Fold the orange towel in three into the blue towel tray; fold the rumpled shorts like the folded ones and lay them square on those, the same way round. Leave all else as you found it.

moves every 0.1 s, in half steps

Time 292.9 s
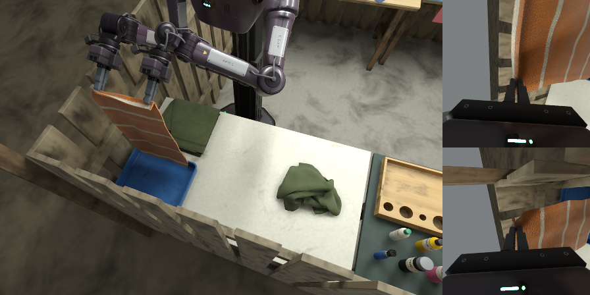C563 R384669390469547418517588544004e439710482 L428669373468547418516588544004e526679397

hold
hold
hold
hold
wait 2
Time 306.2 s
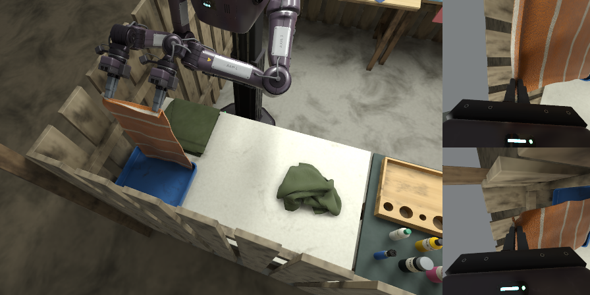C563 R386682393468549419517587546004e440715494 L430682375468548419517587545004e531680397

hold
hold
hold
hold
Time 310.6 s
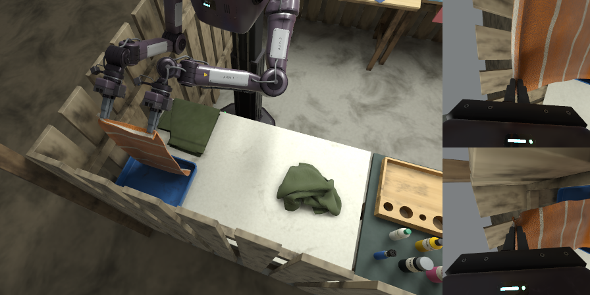C563 R380692377469550419518587547004e429712491 L424692360468550420518586547004e529685401

R492518483502500499500 L495518481
R493518485 L496518482
R493516485 L495520484502500499500
R493518485500502500500 L495520484
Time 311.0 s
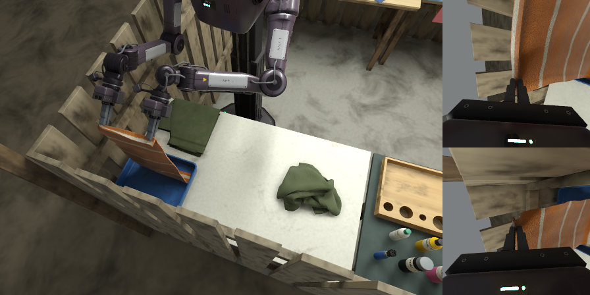C563 R379696373469551420518586547004e428712489 L423696356468551420519586547004e528687402

R493516485 L496518485
R495510491 L500510490
hold
hold
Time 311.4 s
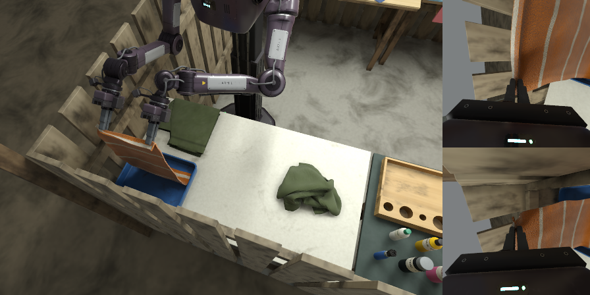C563 R377698370469551420519586548004e427711489 L422698353468551420519586548004e528687402

hold
hold
L503502500
hold
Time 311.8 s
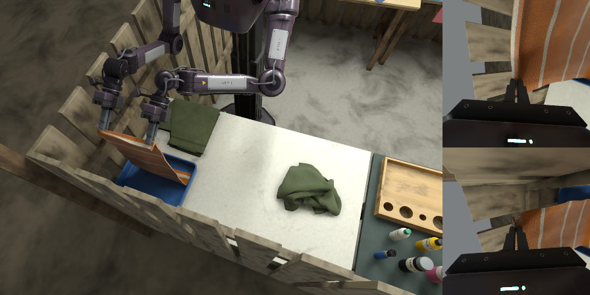C563 R378698371469551420518586547004e427711489 L422698353468551420519586548004e528687402

hold
hold
R497510492503502500500 L498512491502498499500
R494520482 L494522479
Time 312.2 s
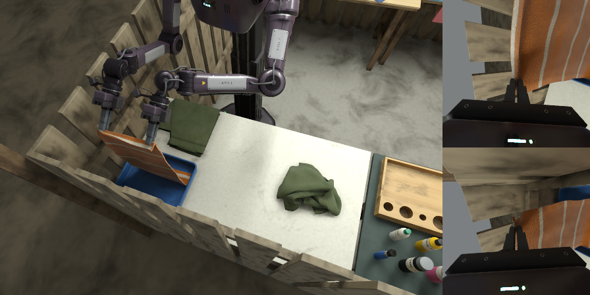C563 R377699370469552420519586548004e426711488 L422699353469552420519586548004e527687403

R490526477 L491526476502500499500
R490526477503502500500 L493526478
R492524481 L494528479502500499500
R492524481e484490490 L495526478
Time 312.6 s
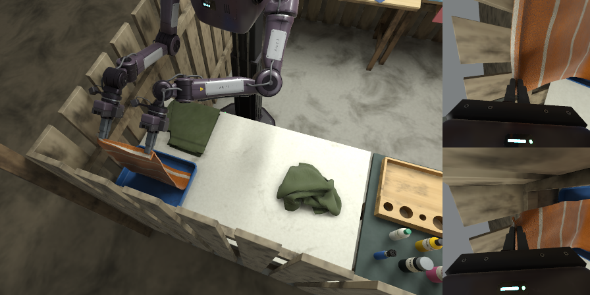C563 R375705364468553422519585550004e424709486 L419705347469553421519585549004e525688404

R491524479 L493526478503500500500
R491526479503502500500 L491526476
R491526479 L493528478502500499500
R491524479503502500500 L494526477502500499500
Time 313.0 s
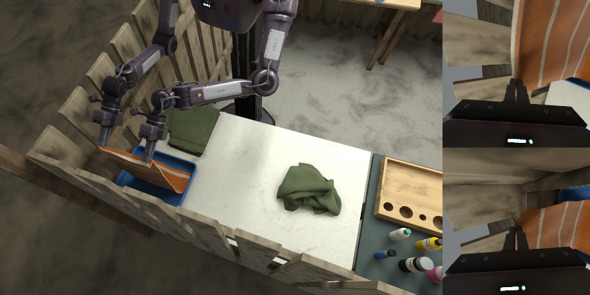C563 R373710359467554422519584551004e422707483 L417710342469554422520584550004e522689405

R491524479 L494526477502500499500
R491524479502502499500 L493526478502500499500
R491526479 L493526478
R491524479503502500500 L495526478503500500500
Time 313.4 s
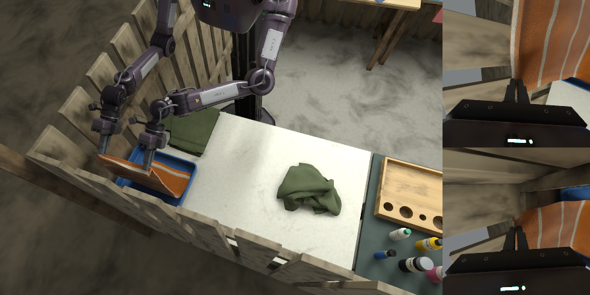C563 R371716354467555423520583552004e420704479 L415716337469555422520584551004e518689406

R494524482504504502500 L496526482504500499500
R496524488506504501500 L497528487506500498500
R499526498 L500528497
R502528509504502499500 L505530509506500498500
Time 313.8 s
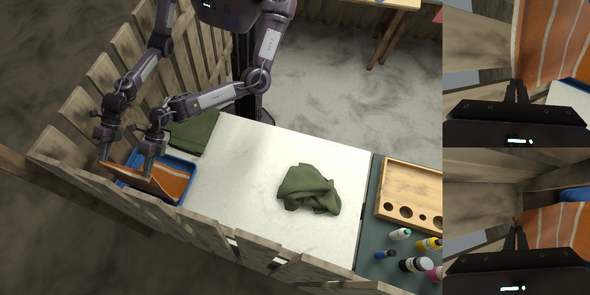C563 R370721351466557426521582554004e420702476 L414721333470557424521582553004e516689407

R507532522506502498500 L510532520
R509530528506502498500 L514532527506498498500
R511528530506500498500 L514532530508498497500
R511528530507500499500e498512520 L514532530508500497500
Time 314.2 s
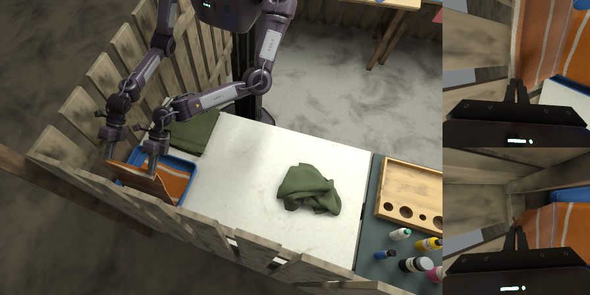C563 R372728356466561428522579557004e421705480 L416728338471561426522579557004e517691409

R511530530507502499500 L512532529508500497500
R511530530506502498500 L514534527508500497500
R511530530506502498500 L514530530506500498500
R511530530507500499500 L514532530506500498500
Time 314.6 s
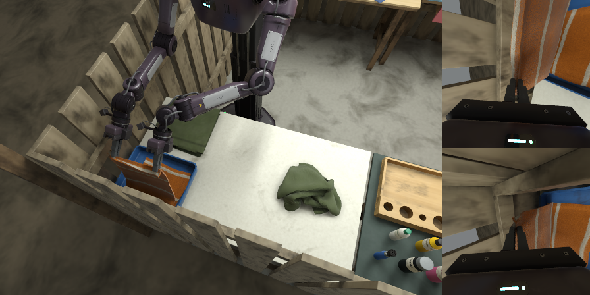C563 R374734361467565431524576560004e422708485 L418734344472565429523576560004e520695411

R511530530507500499500 L515532529508500497500
R511528530506502498500 L515532529508500497500
R511530530506502498500 L514532527506498495500
R511530530506502498500 L512530529506498498500
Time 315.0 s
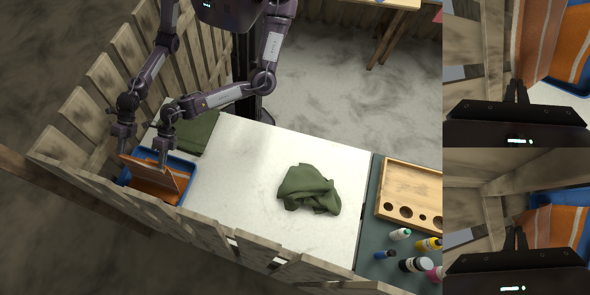C563 R376741367467568435525573564004e424710489 L421741350473568432525573564004e522697413

R511530530507502499500 L514530530506500498500
R511530530507500499500 L515530529508500497500
R512528529506500498500 L514532527508500497500
R511528530508502497500 L512532529508500497500
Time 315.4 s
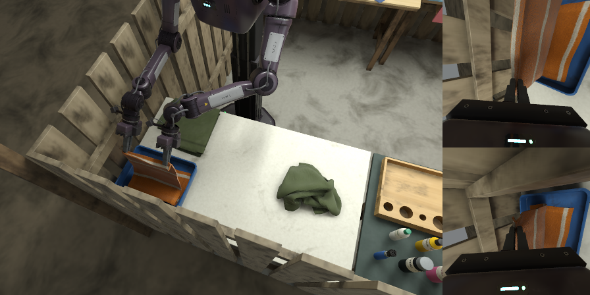C563 R379748373468572438526570567004e425712493 L423747356474572435526569567004e524700416

R509530528507502499500 L514532530
R511530530507502499500e496504518 L514530530506498498500
R511530530506502498500 L512530529508498497500
R509528528506500498500 L512530529508500497500
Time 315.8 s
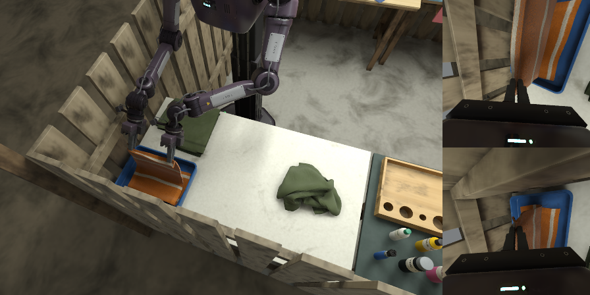C563 R381754379468575442527566570004e426714498 L425754362476575439527566570004e525702418

R510526525506500498500 L513528526506500498500
R509522524506500498500 L510524523506500498500
R507522522504502499500 L510522523505500496500
R506518521504502499500 L510520520503500498500
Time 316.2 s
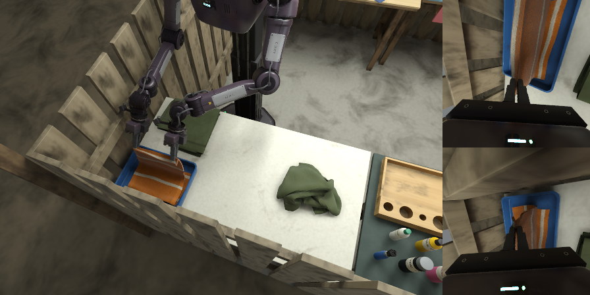C563 R383759384469578445528563572004e427715501 L427759367477578442528563572004e527704420

R506512513 L507514512
R502504506 L504506505502500499500
hold
hold
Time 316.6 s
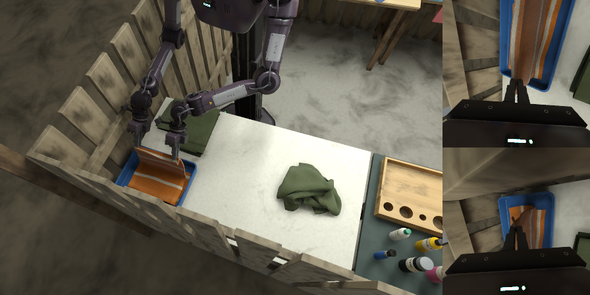C563 R383761386470578446529562573004e427715502 L428761368477578442529562573004e527705421

hold
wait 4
L502502503
R501498504 L504502505 B501500500
R501498507 L505500509 B503501500
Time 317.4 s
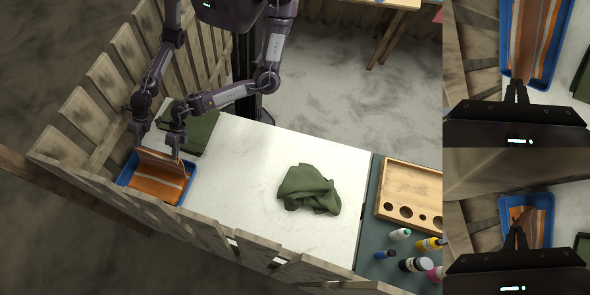C563 R384761386470578446529562573004e427715502 L428761368477578442529562573004e527705421

R502498509 L506500511 B504501500
R503500510 L506502511 B506501500
R504500515 L507502512 B507501500
R505500519 L508500517 B508501500
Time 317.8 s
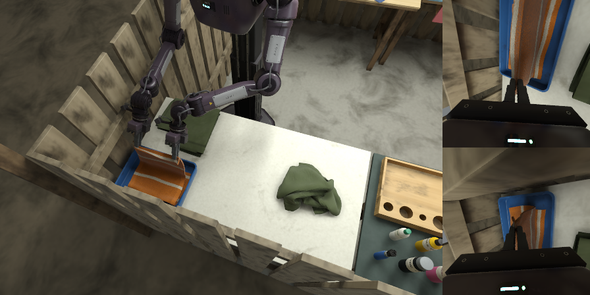C563 R383761386470578446529562573004e427716502 L428761368477578442529562573004e528705419

R506500521 L509500518 B509502500
R507500522 L510500523 B511502500
R507500522 L511502524 B512502500
R507500525 L511502524 B512502500
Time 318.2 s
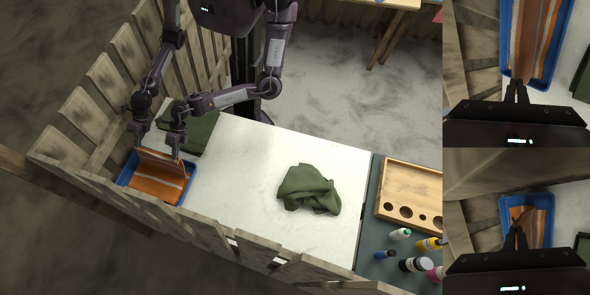C563 R383761385470578446529562573004e427717502 L428761368477578442529562573004e529706414

R508500529 L511500527 B513503500
R509498531e499502528 L512500529 B514503500
R511500530 L514502530 B515503500
R511502530 L512502529 B516502500
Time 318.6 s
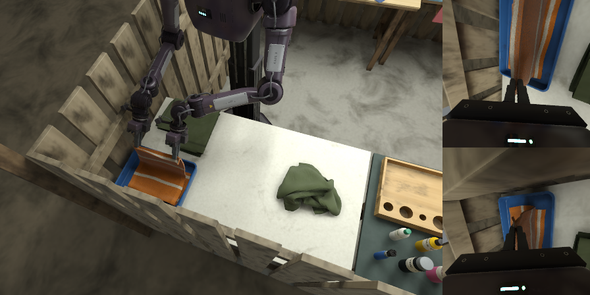C563 R384761386470578446529562573004e426717502 L428761368477578442529562573004e529706408

R510500533 L512500531 B516502500
R509500534 L512500531 B516503500
R510500535 L513500533 B516503499
R512498534 L513500533 B516503499
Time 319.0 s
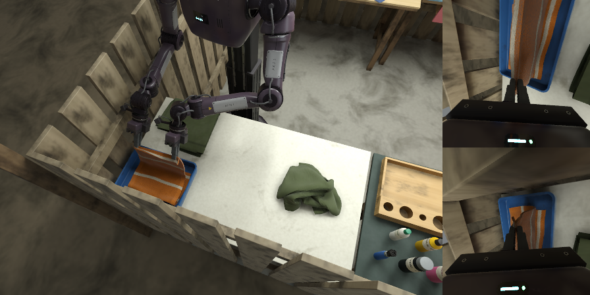C563 R383761386470578446529562573004e426717502 L427761368477578442529562573004e529706401

R510500533 L512500531 B516503500
R510500533 L512500531 B516503500
R510500533 L514500530 B516503500
R509500531 L514500530 B515503500
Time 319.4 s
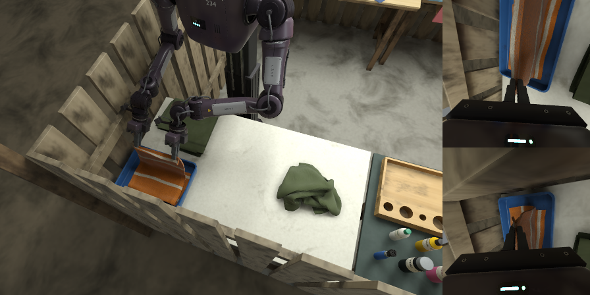C563 R383761386470578446529562573004e426717502 L427761368477578442529562573004e528705393

R509500528e499496528 L512500529 B514503500
R509500528 L512500529 B513502500
R509500528 L511500527 B513502500
R507498525 L509500524 B512502500
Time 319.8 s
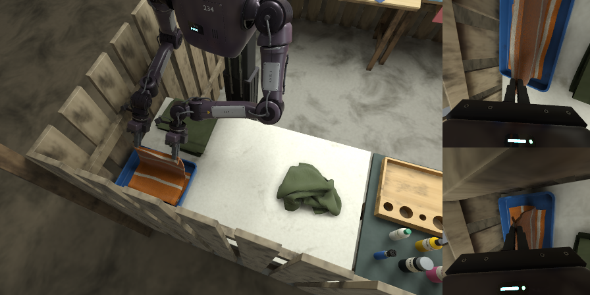C563 R383761386470578446529562573004e424716502 L427761368477578442529562573004e527704386

R506500523 L509500521 B511502500
R506500521 L508500519 B510502500
R505500519 L508500519 B509502500
R505500516 L508502517 B507501500
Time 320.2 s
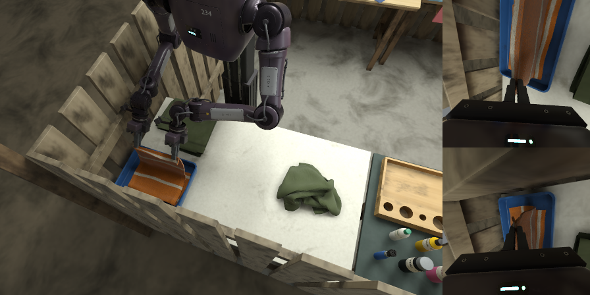C563 R383761385470578446529562573004e424715502 L427761368477578442529562573004e526704380

R506498513 L507500512 B506501500
R503498510 L505500509 B505501500
R502500509 L503500508 B503501500
B502500500
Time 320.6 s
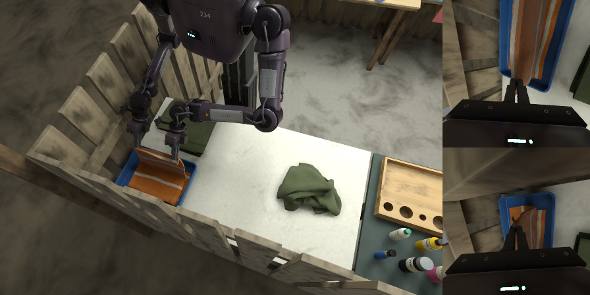C563 R383761385470578446529562573004e424714502 L427761368477578442529562573004e525703378

hold
hold
hold
hold
R501500502 L501500502500500500500
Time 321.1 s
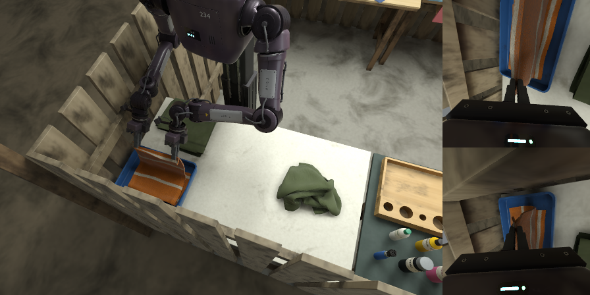C563 R383761385470578446529562573004e424714502 L427761368477578442529562573004e525703378

hold
R505506506502500499500 L505506506502500499500
R509512511 L510514513504500499500
R510516515504500499500 L512518516504500499500
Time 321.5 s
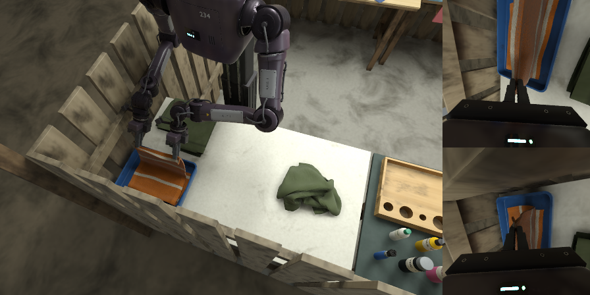C563 R384763387470579447529561574004e425714503 L428763370477580444529561574004e525704379

R510518515506500498500 L512518516506500498500
R506520508506500498500 L508520507
R503522498504500499500 L503522495503500498500
R499522488506500498500 L500522487506500498500
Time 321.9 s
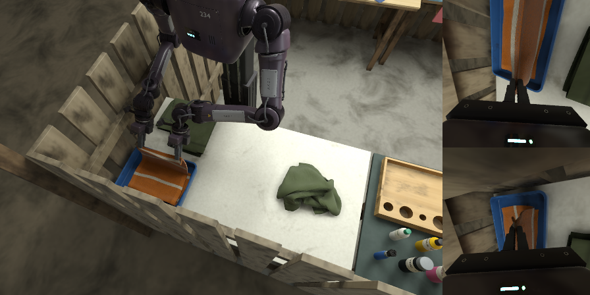C563 R385767387472582450530557576004e425714502 L429767370478582446530558576004e527706381

R496520482509500498500 L499522483508500497500
R495520481509502498500 L498522481509500495500
R494522482508502497500 L495522481509500495500
R492522483508500497500 L494522482508498497500
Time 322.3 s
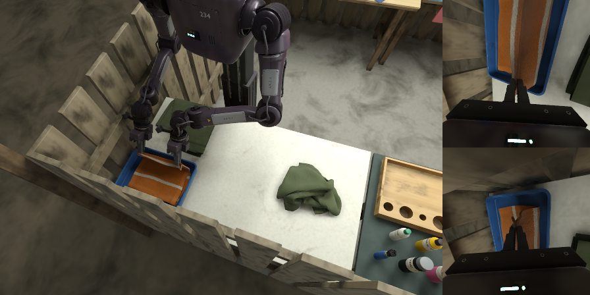C563 R384772383473585455532552579004e424716495 L428772366481585452531552579004e527710388

R492522483509500498500 L495520481508498497500
R494520482509500498500 L494520479508500497500
R494520482508500497500 L494522479508500497500
R494522482508500497500 L495522481509500498500
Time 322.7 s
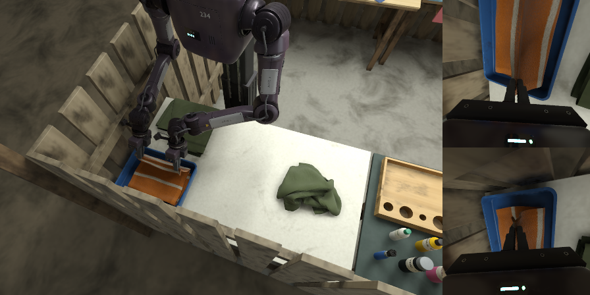C563 R382777379475588460532546582004e422718487 L426777361483588457532547582004e525712392

R494522482509500498500 L495522481510500497500
R492520483509500498500 L494522482509500495500
R492520483509500495500 L492520481508500497500
R491522482509500495500 L494520479508500497500
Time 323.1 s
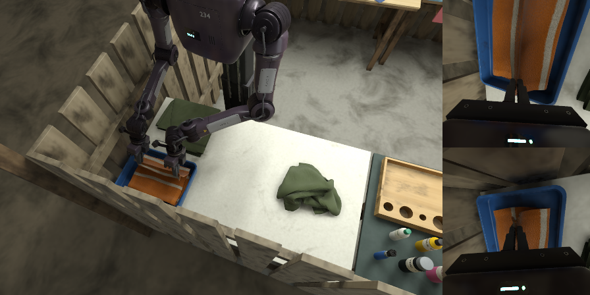C563 R380781374478591466533540585004e421718479 L424781357485592463534540585004e520713396

R492522481509500498500 L494522479508500497500
R494520482509500498500 L494522479508500497500
R492520483508502497500 L494520479508500497500
R492520483508502497500 L494520482509500495500
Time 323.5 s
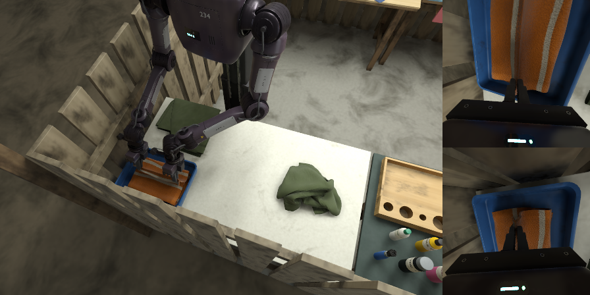C563 R379786370480594472535534587004e419717470 L423786352487594468535534587004e514713397

R494522482509500498500 L495520481509498495500
R492522483509500498500 L494520479508498497500
R492520483509500498500 L492520481509500498500
R492520481508500497500 L494522479508500497500
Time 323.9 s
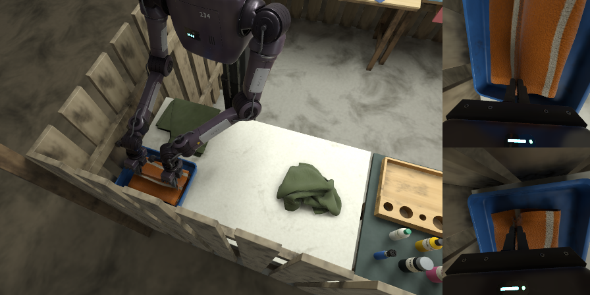C563 R377791365482596478535527590004e416715462 L421791348489596474535528589004e507711396

R494520482508500497500 L495520481508500497500
R494512489 L496512488506500498500
R498504497503500500500 L499504496
hold
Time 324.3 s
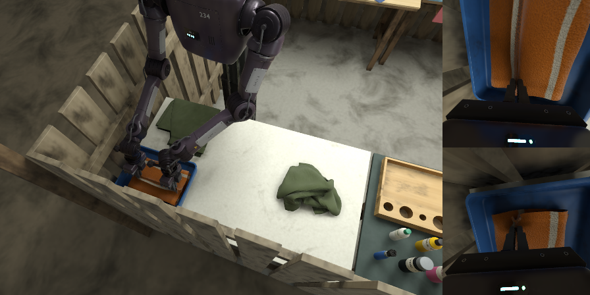C563 R376793363483597481535524590004e415713455 L420794346491597477535524590004e502708395

hold
hold
hold
R500498503e494510505 L503498500e501510502
Re495520507 Le504522502
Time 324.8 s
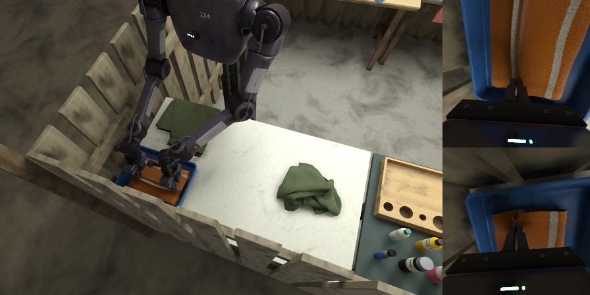C563 R376793363483597481535524590004e414714456 L420793346490597477535525590004e502709395

Re498528507 Le508528501
Re499532506 L501498502e507532499
Re501536507 Le508538501
Re501540507 Le507542502
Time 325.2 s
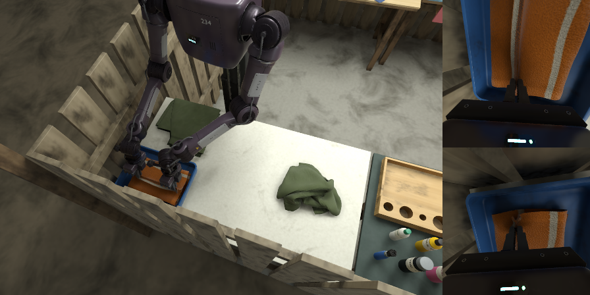C563 R376793363483597481535524590004e414721458 L420793346490597477535525590004e505716395

Re499542506 Le507542502
Re501540504 Le506542501
Re500540503 Le504540502
R501500502e498536501 Le501538502
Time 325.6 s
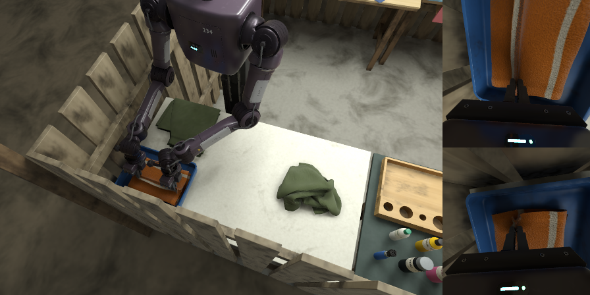C563 R376793363483597480535524590004e415730459 L420793346490597477535525590004e506726396

Re500532500 Le500532503
Re500526500 L503502500e498526501
Re499520498 Le497520500
R500502503
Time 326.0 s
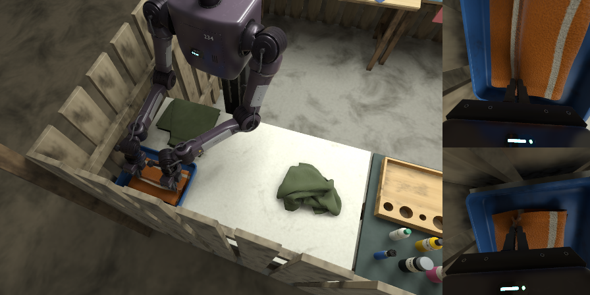C563 R376793363483597481535524590004e415736459 L420793346490597477535525590004e507732396

hold
hold
hold
R499506496504500499500 L502506496505500496500
